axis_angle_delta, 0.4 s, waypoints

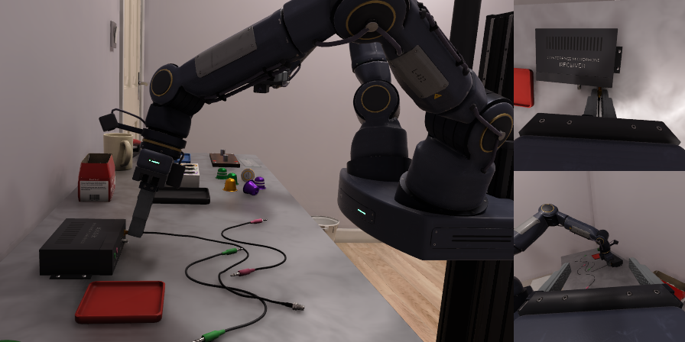R 397 -121 1074, 40 91 -7, 92 -40 1, 110. L 608 231 827, 26 17 -95, -1 -98 -18, 7. Camera 537 958 1058, -15 -97 -18, -99 14 6

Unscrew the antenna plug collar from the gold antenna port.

right position: 0.0 0.1 0.0; rotation: -0.47 -0.83 -0.31 0.1
left position: -0.2 0.5 -0.4; rotation: -1.00 0.01 0.00 47.1; gripper: 0.0
